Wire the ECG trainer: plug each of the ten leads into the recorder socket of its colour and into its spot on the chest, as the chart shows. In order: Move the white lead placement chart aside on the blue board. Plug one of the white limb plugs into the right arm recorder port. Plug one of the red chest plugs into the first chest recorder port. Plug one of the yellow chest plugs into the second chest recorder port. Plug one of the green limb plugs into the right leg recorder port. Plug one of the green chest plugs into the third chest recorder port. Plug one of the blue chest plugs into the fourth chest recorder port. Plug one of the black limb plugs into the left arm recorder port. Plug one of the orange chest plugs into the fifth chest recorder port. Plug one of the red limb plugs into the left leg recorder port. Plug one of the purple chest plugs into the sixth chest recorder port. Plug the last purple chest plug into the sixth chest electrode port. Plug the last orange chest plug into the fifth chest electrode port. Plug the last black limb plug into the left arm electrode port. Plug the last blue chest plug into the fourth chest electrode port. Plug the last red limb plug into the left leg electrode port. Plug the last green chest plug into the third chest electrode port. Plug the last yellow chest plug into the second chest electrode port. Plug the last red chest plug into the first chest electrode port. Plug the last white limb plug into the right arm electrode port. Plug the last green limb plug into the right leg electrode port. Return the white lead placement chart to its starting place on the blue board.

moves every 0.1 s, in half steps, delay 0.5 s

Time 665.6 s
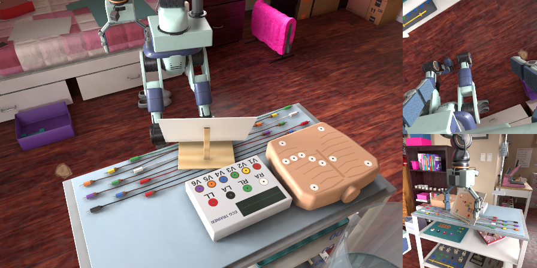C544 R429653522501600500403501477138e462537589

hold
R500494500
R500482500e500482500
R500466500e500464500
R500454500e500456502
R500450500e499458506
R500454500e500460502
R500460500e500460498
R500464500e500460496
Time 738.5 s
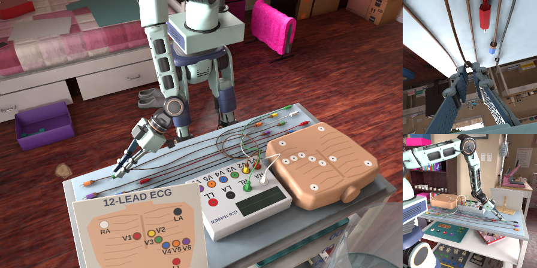C544 R434699415437569464548497412013e463577485

R592458500506506462500e481484527
R594458500503506463500e476492524
R594458500504508461500
R592458500504508461500
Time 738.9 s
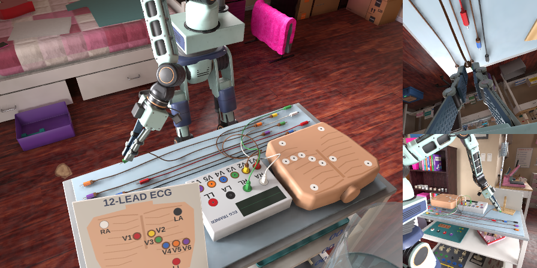C544 R446681416453583469542490410013e461559496

R590462499506506462500
R589468499506506462500
R585474497508506463500
R576482497510508463500
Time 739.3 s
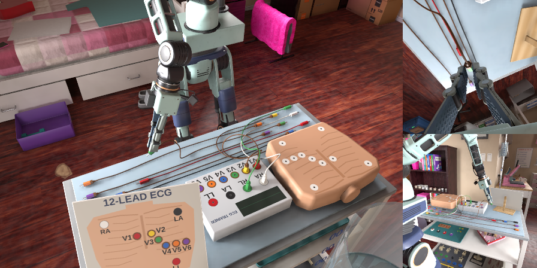C544 R466671416476594474534483408013e458555502

R573492496511508464500
R565504493511506464500
R559512491513506466500
R550524488517506467500
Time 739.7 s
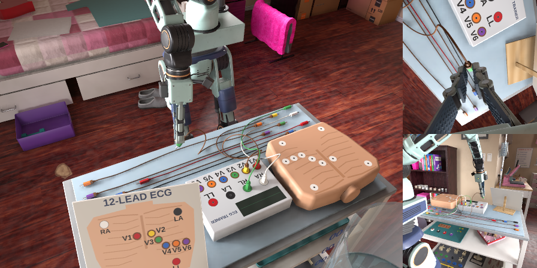C544 R486663416502598478524478405013e454555504

R544536487518506468500
R542548486518506468500e482602465
R542554488518506470500e485612468
R543572489515506473500e498610468
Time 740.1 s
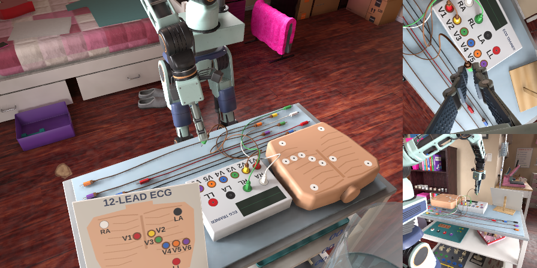C544 R502660416526595485513481403013e449563501

R545584491514504477500e511598472
R537574497e512570481
R523556499501502496500e511540487
R511528499
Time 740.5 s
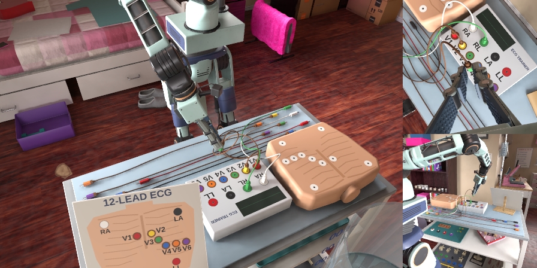C544 R512667413548588496506493400013e446581494

hold
R500500500
hold
R500502500
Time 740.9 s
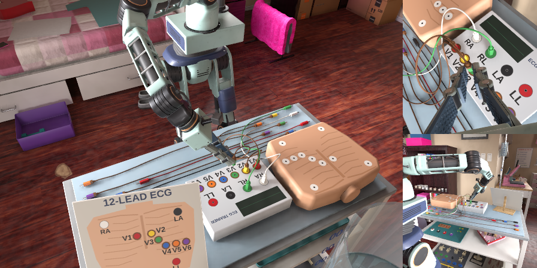C544 R521683411562579504503503400013e447602487

R498508499503500499500
R498516499503500497500
R501520498
R501516498
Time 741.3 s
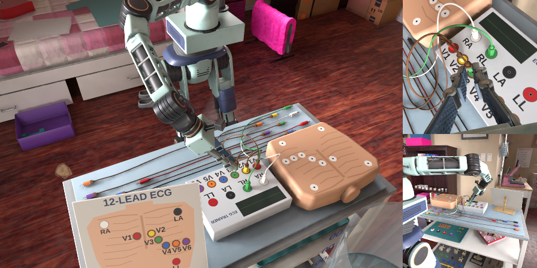C544 R523687411562579503502502400013e448604487

R500512500
R500510500
R500510500
R500512500
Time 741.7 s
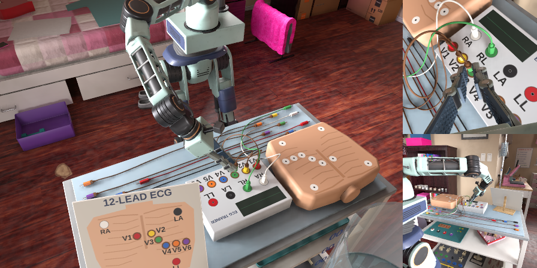C544 R522689411563578504502503400013e448606487

hold
hold
hold
R500512500
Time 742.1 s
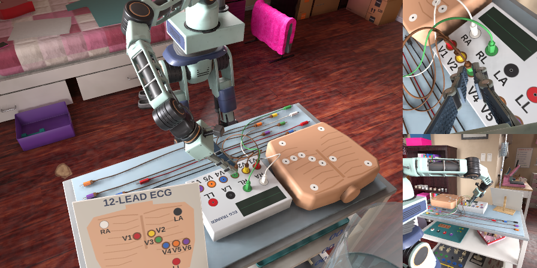C544 R522692411563578504502503400013e449608486

R500520500
R500524500
R498530499
R498528499
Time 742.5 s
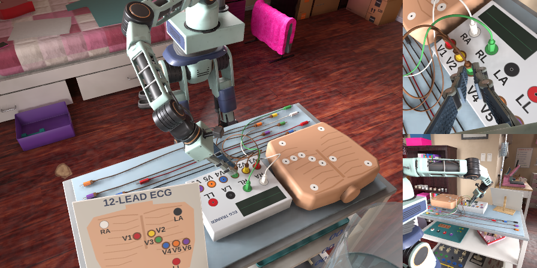C544 R522693411563578504502503400013e449609486

R498530499
hold
R500528500502500507500
R500520500
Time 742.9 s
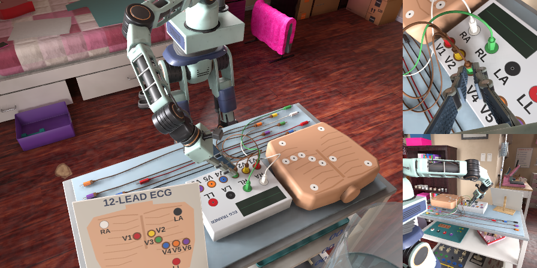C544 R522695411564577504502503400013e449610486

R503512499
R503504499
R503500499
R503498499
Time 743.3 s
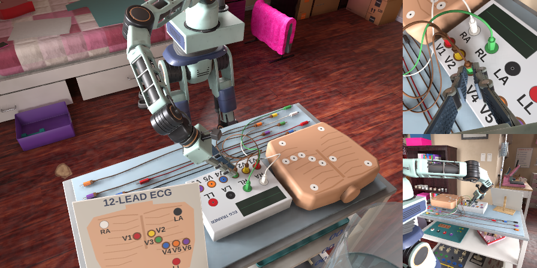C544 R522695411565576503502503400013e449612486

hold
hold
R502498501500500500510
R502498501500500500508
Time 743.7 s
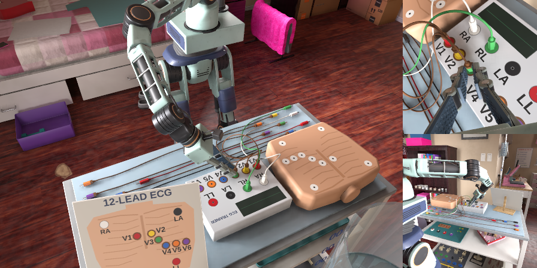C544 R522695411563577504502504400013e450611486

R500500500
hold
hold
hold
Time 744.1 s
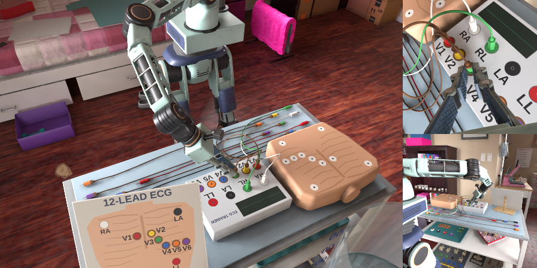C544 R522695411562578504502504400013e450610486

R492476499
R482448498e481484515
R467424498497500503500e476468516
R456420499495498509500e477450520
R451432497491496520500e489434513
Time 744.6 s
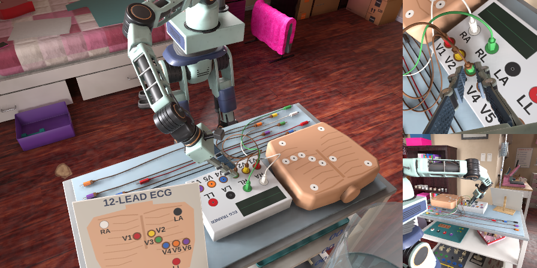C544 R523695411562578504502504400021e450610486

R449460496488496530500
R453482498488496532500
R455492496485494533500
R457498497485494533500
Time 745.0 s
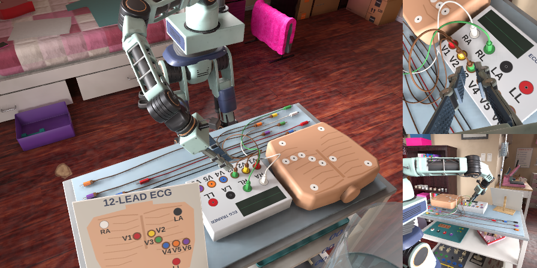C544 R518683410561579503502502400021e447605488

R459502497485496533500
R459502497487496534500
R459502497487494534500
R457502497487494534500
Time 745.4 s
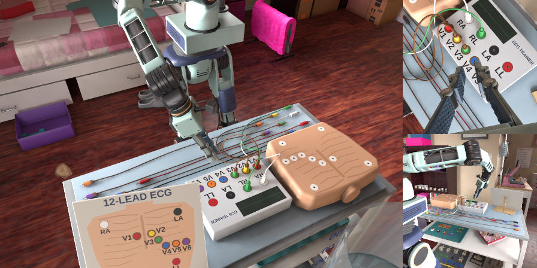C544 R507675410543590497505494400021e445591491

R454504498487494534500
R454506498489494534500
R453508498491494535500
R453508498491494535500
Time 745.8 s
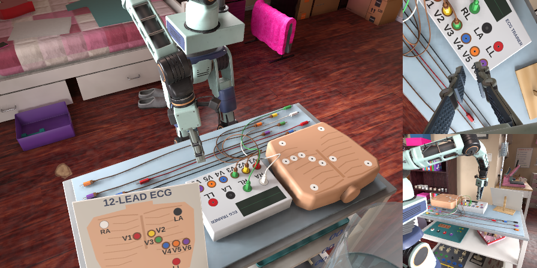C544 R498675409520597488512485402021e448579493

R452510499493496536500e535482490
R452512499493496536500e534490486
R450514499495494536500
R449516501497494537500
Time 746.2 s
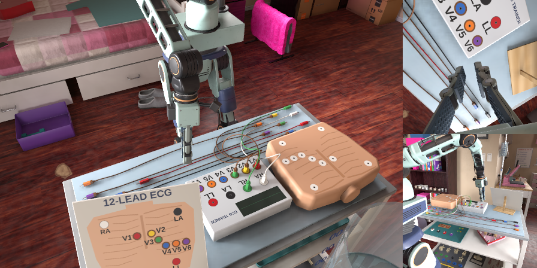C544 R488676409496598479521481404021e454570494

R450518499497494537500
R450522499497494537500
R449522501499496535500
R448524500499496535500
